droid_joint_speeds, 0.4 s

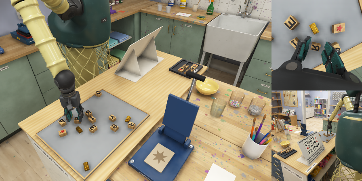R joints 144 44 -20 106 138 29 49, 563 -642 66, 0 0 -100, -83 -56 0, 46. Torso joints 756. Base. Camera 1212 -1014 770, -46 64 -62, 81 58 0

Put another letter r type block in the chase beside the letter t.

[-0.10, 0.02, 0.05, -0.01, -0.03, -0.06, 0.02, 0.59, 0.000, 0.000, 0.000, 0.000]
